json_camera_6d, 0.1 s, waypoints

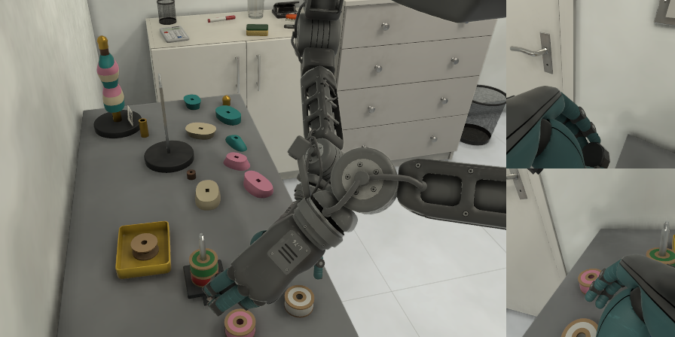R 80 196 831, 19 98 -6, -96 17 -24, 62, tips 15 9 124, 24 85 125, 6 86 125, -10 40 66. L -36 147 593, -50 47 73, 54 -48 69, 25, tips 15 -26 124, 23 -65 125, 6 -66 125, -11 -43 56. Base. Camera 702, 0 -81 -58
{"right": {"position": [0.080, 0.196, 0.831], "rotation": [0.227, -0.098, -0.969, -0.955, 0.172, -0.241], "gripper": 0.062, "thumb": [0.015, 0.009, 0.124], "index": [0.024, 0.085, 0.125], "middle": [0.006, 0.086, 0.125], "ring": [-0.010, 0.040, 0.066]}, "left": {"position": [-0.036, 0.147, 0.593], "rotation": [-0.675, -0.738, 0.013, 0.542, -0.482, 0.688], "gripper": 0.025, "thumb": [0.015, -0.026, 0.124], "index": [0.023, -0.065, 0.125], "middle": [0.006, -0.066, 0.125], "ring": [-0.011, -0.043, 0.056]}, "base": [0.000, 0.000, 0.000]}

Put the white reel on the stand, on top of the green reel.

{"right": {"position": [0.081, 0.203, 0.834], "rotation": [0.226, -0.098, -0.969, -0.955, 0.172, -0.240], "gripper": 0.067, "thumb": [0.015, 0.006, 0.124], "index": [0.024, 0.088, 0.125], "middle": [0.006, 0.089, 0.125], "ring": [-0.010, 0.040, 0.067]}, "left": {"position": [-0.037, 0.147, 0.594], "rotation": [-0.674, -0.738, 0.013, 0.542, -0.483, 0.688], "gripper": 0.010, "thumb": [0.016, -0.053, 0.115], "index": [0.021, -0.050, 0.120], "middle": [0.006, -0.053, 0.120], "ring": [-0.011, -0.043, 0.056]}, "base": [0.000, 0.000, 0.000]}
